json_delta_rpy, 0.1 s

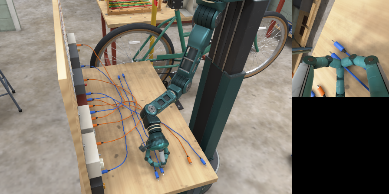R 461 366 16, 6 54 -84, -9 -83 -54, 2, tips 0 -7 133, 9 5 136, -9 5 136. Base. Camera 796 858 938, -33 -67 -66, -91 41 5

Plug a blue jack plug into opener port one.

{"arm": {"position": {"x": -0.4, "y": -3.2, "z": 8.5}, "grip": 0.00, "thumb": {"thumb_x": 0.0, "thumb_y": 1.1, "thumb_z": -0.9}, "middle": {"middle_x": 1.3, "middle_y": -1.0, "middle_z": -1.5}}}
